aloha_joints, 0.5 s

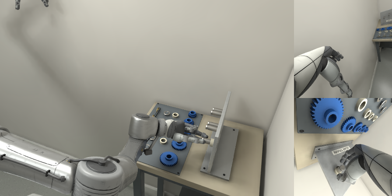R joints 64 65 -89 101 -2 -66 -1, 767 -409 116, 60 -80 0, 69 52 -50, 38, tips 14 24 134, 26 79 136, 7 78 135, -11 45 65. L joints 34 99 29 127 110 -105 51, 396 404 451, 0 0 -100, -100 0 0, 104, tips 9 10 133, 25 -112 135, 6 -113 135, -11 -113 131. Torso joints 680. Base. Camera 280 -862 758, 40 71 -58, 87 -49 0
[0.588, 1.734, 0.503, 2.225, 1.920, -1.838, 0.898, 1.00, 0.009, 0.010, 0.133, 0.025, -0.112, 0.135, 0.006, -0.113, 0.135, -0.011, -0.113, 0.131, 1.121, 1.134, -1.546, 1.760, -0.036, -1.153, -0.025, 0.37, 0.014, 0.024, 0.134, 0.026, 0.079, 0.136, 0.007, 0.078, 0.135, -0.011, 0.045, 0.065, 0.680, 0.000, 0.000, 0.000]

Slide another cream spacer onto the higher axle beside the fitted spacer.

[0.588, 1.733, 0.503, 2.225, 1.920, -1.838, 0.898, 1.00, 0.009, 0.010, 0.133, 0.025, -0.112, 0.135, 0.006, -0.113, 0.135, -0.011, -0.113, 0.131, 1.148, 1.115, -1.456, 1.947, 0.239, -1.284, 0.055, 0.36, 0.014, 0.024, 0.134, 0.026, 0.078, 0.136, 0.007, 0.079, 0.135, -0.011, 0.044, 0.070, 0.680, 0.000, 0.000, 0.000]
